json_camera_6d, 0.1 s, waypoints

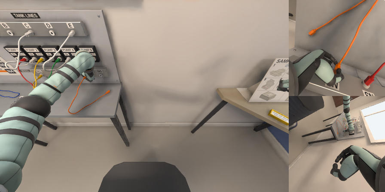R 439 -19 302, 12 22 97, -97 -20 17, 0, tips 15 31 91, 16 48 92, 6 37 63. L -400 -125 644, -81 -4 58, -45 -57 -68, 3, tips 15 -27 90, 16 -48 92, 6 -38 52. Base. Head 0 43. Camera 1369, 0 -65 -76
{"right": {"position": [0.439, -0.019, 0.302], "rotation": [-0.226, 0.956, -0.190, -0.967, -0.196, 0.165], "gripper": 0.000, "thumb": [0.015, 0.031, 0.091], "index": [0.016, 0.048, 0.092], "middle": [0.006, 0.037, 0.063]}, "left": {"position": [-0.400, -0.125, 0.644], "rotation": [-0.362, 0.818, -0.447, -0.454, -0.573, -0.682], "gripper": 0.003, "thumb": [0.015, -0.027, 0.090], "index": [0.016, -0.048, 0.092], "middle": [0.006, -0.038, 0.052]}, "base": [0.000, 0.000, 0.000], "head": [0.000, 0.749]}

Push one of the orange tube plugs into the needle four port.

{"right": {"position": [0.440, -0.020, 0.304], "rotation": [-0.213, 0.958, -0.192, -0.969, -0.181, 0.170], "gripper": 0.000, "thumb": [0.015, 0.031, 0.091], "index": [0.016, 0.048, 0.092], "middle": [0.005, 0.037, 0.062]}, "left": {"position": [-0.400, -0.125, 0.644], "rotation": [-0.361, 0.818, -0.449, -0.456, -0.574, -0.680], "gripper": 0.000, "thumb": [0.016, -0.042, 0.083], "index": [0.019, -0.033, 0.083], "middle": [0.006, -0.038, 0.053]}, "base": [0.000, -0.001, 0.000], "head": [0.002, 0.746]}
